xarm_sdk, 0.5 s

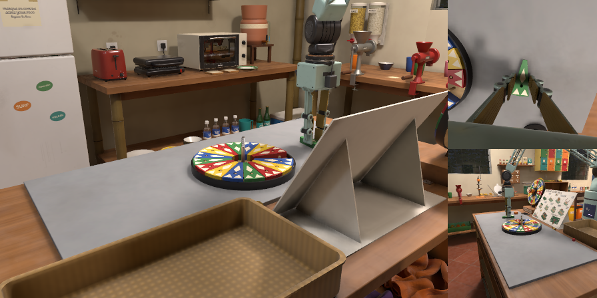R 786 -341 52, 0 0 -100, -3 -100 0, 40. Base. Camera 6 592 431, 76 -55 -34, -59 -81 -1
arm.set_servo_cartesian([786.0, -340.7, 52.3, 179.8, -0.2, -1.6])
arm.set_gripper_position(193)
base.move(0.0, 0.0, 0.0)

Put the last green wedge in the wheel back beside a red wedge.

arm.set_servo_cartesian([785.7, -338.0, 69.2, 179.8, -0.3, -0.6])
arm.set_gripper_position(133)
base.move(-0.1, 0.0, 0.0)
